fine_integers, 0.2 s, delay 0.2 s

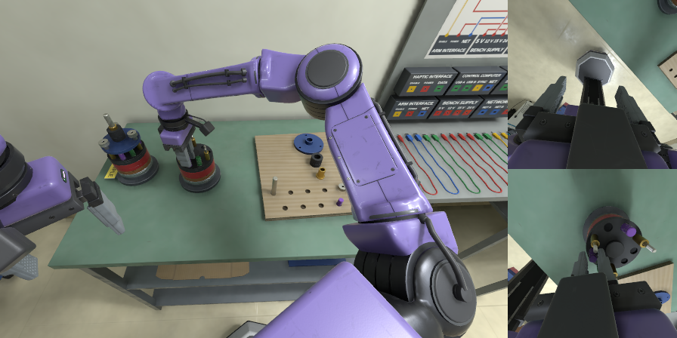R 587 -137 136, 0 0 -100, 73 -69 0, 22. L 349 85 306, 0 0 -100, 0 -100 0, 94. Base. Head -34 49. Camera 115 -44 592, 55 -37 -75, -57 -83 0
58657,-13661,13592,-28857,-12416,4,2170,34921,8466,30647,31413,14,2,9400,0,0,0,-6004,8484

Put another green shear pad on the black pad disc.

55759,-16789,18532,-28941,-12219,-23,2170,34909,8476,30650,31413,13,8,9400,15,7,-3,-6001,8482
